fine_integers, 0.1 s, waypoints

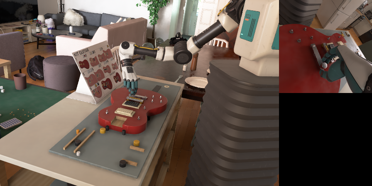R 440 -360 80, 0 1 -100, -18 98 1, 26, tips 15 27 124, 24 67 125, 6 68 126, -10 40 66, -21 39 60. Base. Camera 666 843 604, -20 -90 -40, -98 18 9
43952,-35968,7984,-2856,31258,127,2613,1460,2653,12403,2369,6742,12541,623,6791,12552,-976,4043,6626,-2136,3875,5989,0,0,0

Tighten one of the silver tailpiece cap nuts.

43978,-35977,8006,-2798,31275,36,1994,1460,3053,12403,2369,6242,12541,623,6291,12552,-977,4042,6633,-2114,3879,5998,-24,-60,-3
